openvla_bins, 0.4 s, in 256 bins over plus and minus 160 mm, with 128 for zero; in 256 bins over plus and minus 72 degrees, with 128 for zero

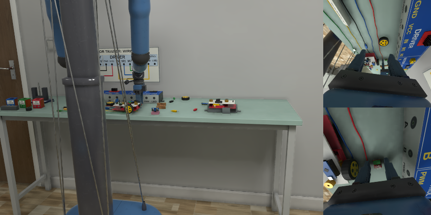R -140 -30 1970, 3 97 24, 22 -24 94, 41. L -426 -160 1982, 45 89 4, 54 -30 78, 65. Base. Camera 1270, -3 -97 -24

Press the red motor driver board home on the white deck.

129 129 128 128 128 128 1 128 128 128 128 128 128 176 128 128 128
